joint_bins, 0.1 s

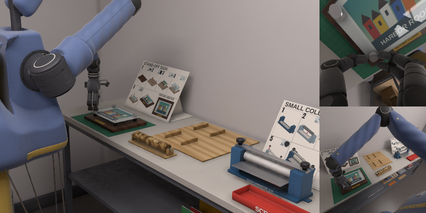R joints 118 -15 -121 96 -50 23 -24, 604 303 60, 0 -1 -100, -70 -71 0, 24, tips 0 -24 158, 15 22 160, -15 22 160. Torso joints 695. Camera -678 -1639 766, 64 71 -29, 74 -67 1

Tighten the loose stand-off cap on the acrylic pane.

133 125 123 129 136 131 91 41 128 128 128 128 128 128 128 128 128 128
